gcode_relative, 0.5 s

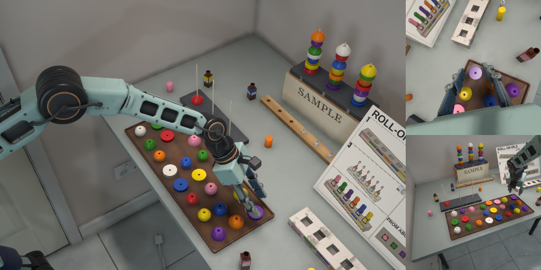R 710 -298 68, 27 -42 -87, -83 -55 1, 52. Camera 197 -749 1091, 39 53 -75, 80 -60 -1

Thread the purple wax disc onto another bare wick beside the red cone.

G91 G1 X-0.3 Y-0.8 Z-32.4
